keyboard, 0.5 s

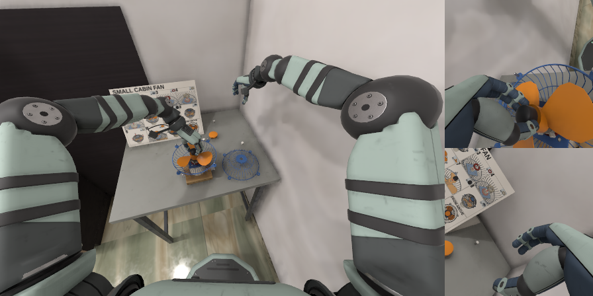R 73 320 564, -9 98 20, -48 -21 85, 48, tips 13 8 105, 20 69 105, 5 69 105, -9 34 55. L -117 463 391, 0 100 0, -93 0 36, 21, tips 14 -22 104, 20 -55 105, 5 -56 104, -8 -34 49. Base. Camera 620, 0 75 66, 100 0 0

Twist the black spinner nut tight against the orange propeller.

R> d1 L> d1 r1 e18 z2 thumb 1 12 3 index 1 -5 1 middle 0 -5 1
